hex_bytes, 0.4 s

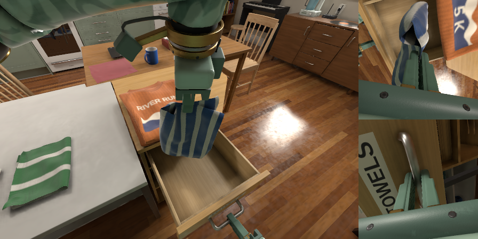R 175 583 98, -42 35 84, 17 94 -31, 12. L 17 192 228, -1 99 16, -1 -16 99, 3. Base. Head 0 46. Camera 1217, 0 72 70, 100 0 0

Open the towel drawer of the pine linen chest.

80282F789800800800F1D800800800800800800FFF800800800800800
